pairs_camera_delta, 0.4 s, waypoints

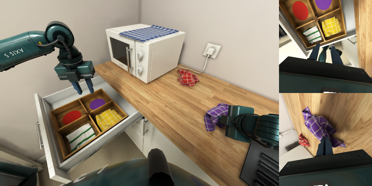R 352 112 444, 17 12 98, -19 98 -9, 3. L -225 -10 433, 0 74 67, 99 -8 10, 37. Base. Head 8 42. Camera 583, 0 -74 -67

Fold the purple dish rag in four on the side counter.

R: position x=-3 y=+12 z=+4 rotation rx=-0.1 ry=+0.0 rz=+0.0 grip=+2 | L: position x=+0 y=+0 z=+1 rotation rx=+0.1 ry=-0.5 rz=-0.4 | base forward=+0 left=+0 turn_left=+0.0 | head pan=+0.1 tilt=-0.1
